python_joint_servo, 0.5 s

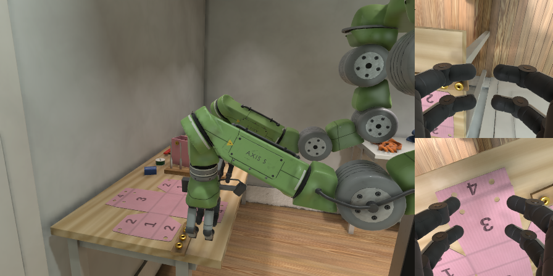R joints 1 -17 69 63 69 -149 -11, 482 -171 115, 2 12 -99, 27 95 12, 49, tips 18 -33 147, 18 33 146, -18 32 146, -18 -33 146. L joints -3 -32 83 61 67 -145 -22, 444 139 124, 1 -15 -99, -6 99 -15, 16, tips 18 16 131, 18 -15 131, -18 -15 131, -18 16 130. Torso joints 752. Base. Camera 299 667 487, 25 -93 -25, -96 -27 2
right.servo_j([0.011, -0.303, 1.199, 1.099, 1.201, -2.604, -0.186])
right.gripper.move(0.049)
right.move_thumb(0.018, -0.033, 0.147)
right.move_index(0.018, 0.033, 0.146)
right.move_middle(-0.018, 0.032, 0.146)
right.move_ring(-0.018, -0.033, 0.146)
left.servo_j([-0.057, -0.560, 1.455, 1.069, 1.163, -2.522, -0.392])
left.gripper.move(0.016)
left.move_thumb(0.018, 0.016, 0.131)
left.move_index(0.018, -0.015, 0.131)
left.move_middle(-0.018, -0.015, 0.131)
left.move_ring(-0.018, 0.016, 0.130)
torso.move(0.752)
base.move(0.000, 0.000, 0.000)

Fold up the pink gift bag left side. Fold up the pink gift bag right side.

right.servo_j([0.113, -0.363, 1.283, 1.052, 1.257, -2.639, -0.549])
right.move_thumb(0.018, -0.032, 0.147)
right.move_middle(-0.018, 0.033, 0.146)
right.move_ring(-0.018, -0.032, 0.146)
left.servo_j([-0.057, -0.524, 1.366, 1.133, 1.184, -2.547, -0.370])
left.move_thumb(0.018, 0.016, 0.130)
left.move_index(0.018, -0.016, 0.131)
left.move_middle(-0.018, -0.016, 0.131)
left.move_ring(-0.018, 0.016, 0.131)
torso.move(0.759)
